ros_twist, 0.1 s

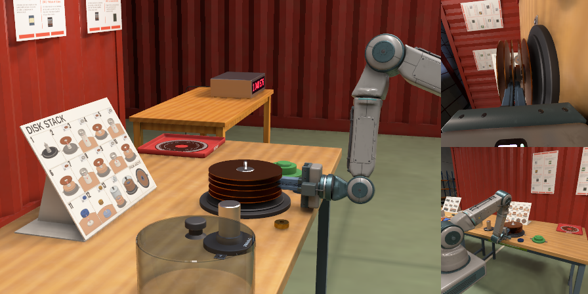R 654 118 67, 98 18 1, 1 0 -100, 2. Base. Camera 65 1544 547, 45 -86 -24, -88 -47 0

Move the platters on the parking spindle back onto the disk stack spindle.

twist: {linear: {x: 0.000, y: 0.000, z: 0.000}, angular: {x: 0.00, y: 0.00, z: 0.00}}
gripper: {position: 0.000}
cmd_vel: {linear: {x: 0.000, y: 0.000}, angular: {z: 0.00}}
